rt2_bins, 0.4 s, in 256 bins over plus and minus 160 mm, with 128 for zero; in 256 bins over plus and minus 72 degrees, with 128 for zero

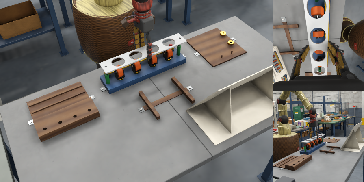R 465 -150 136, 1 -1 -100, -97 25 -1, 71. Camera 1237 -832 992, -53 43 -73, 67 74 -5

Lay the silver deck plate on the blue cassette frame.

0 128 128 124 128 128 128 134
